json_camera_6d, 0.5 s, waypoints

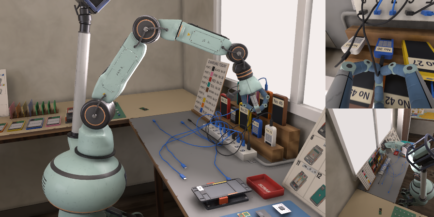R 380 15 1168, 40 89 19, 21 -30 93, 1, tips 0 -7 133, 1 8 132, -9 3 130. Base. Camera 515, -4 -96 -29
{"arm": {"position": [0.380, 0.015, 1.168], "rotation": [-0.891, 0.335, 0.306, 0.209, -0.296, 0.932], "gripper": 0.001, "thumb": [0.000, -0.007, 0.133], "index": [0.001, 0.008, 0.132], "middle": [-0.009, 0.003, 0.130]}, "base": [0.000, 0.000, 0.000]}

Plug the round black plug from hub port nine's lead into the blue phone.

{"arm": {"position": [0.380, 0.020, 1.169], "rotation": [-0.893, 0.330, 0.306, 0.210, -0.296, 0.932], "gripper": 0.000, "thumb": [0.000, 0.000, 0.129], "index": [-0.003, -0.002, 0.127], "middle": [-0.005, 0.002, 0.128]}, "base": [0.000, 0.000, 0.000]}
